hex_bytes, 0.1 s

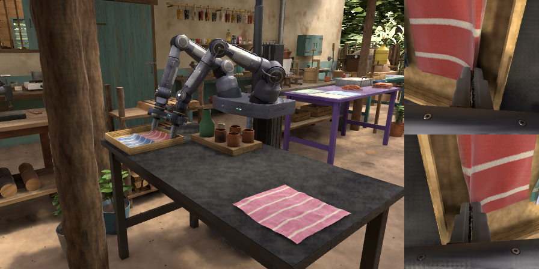R -293 447 1698, -30 93 -23, -73 -37 -57, 2. L -167 447 1536, -29 93 -23, 73 38 57, 2. Base. Camera 480, 0 27 96, 100 1 0

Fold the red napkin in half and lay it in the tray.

7EF806802800800800FFF80C805806800800800FFF800800800
